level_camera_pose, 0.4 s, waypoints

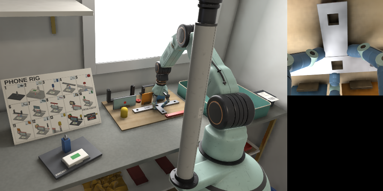R 151 748 1245, 0 100 0, -100 0 10, 41, tips 0 -25 145, 26 13 146, -27 15 146. Base. Camera 772, 4 48 88, 100 -8 0
R538687561500600500400500510041t500500500i500500500m500500500 B500500500

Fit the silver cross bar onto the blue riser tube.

R538685561500600500400500510024t500520491i469486484m533483481
